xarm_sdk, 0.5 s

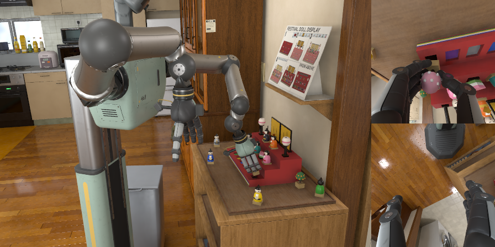R 337 -186 369, 0 0 -100, 0 100 0, 126, tips 0 -75 145, 23 74 147, 0 74 147, -23 74 147. L 459 313 93, 35 22 -91, -26 96 13, 14, tips 0 16 144, 23 -12 146, 0 -16 147, -23 -14 146. Base. Camera 675 -1021 727, -35 88 -30, 93 36 -4
right.set_servo_cartesian([336.8, -186.0, 369.3, -180.0, -0.1, 180.0])
right.set_gripper_position(850)
right.move_thumb(0.0, -75.3, 145.1)
right.move_index(23.0, 73.6, 146.7)
right.move_middle(0.0, 73.6, 146.7)
right.move_ring(-23.0, 73.6, 146.7)
left.set_servo_cartesian([459.4, 313.3, 92.9, 171.9, 23.1, -168.0])
left.set_gripper_position(97)
left.move_thumb(0.0, 15.6, 143.7)
left.move_index(23.0, -11.9, 145.8)
left.move_middle(0.0, -16.4, 147.1)
left.move_ring(-23.0, -13.7, 145.5)
base.move(0.0, 0.0, 0.0)

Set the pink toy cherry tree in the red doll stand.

right.set_servo_cartesian([336.4, -186.1, 369.3, -180.0, -0.1, 180.0])
left.set_servo_cartesian([458.6, 310.3, 88.3, 171.9, 23.8, -167.7])
left.set_gripper_position(2)
left.move_thumb(0.0, 12.4, 142.7)
left.move_index(23.0, -11.7, 145.8)
left.move_middle(0.0, -10.7, 145.0)
left.move_ring(-23.0, -13.9, 145.0)
base.move(0.1, 0.0, 0.0)
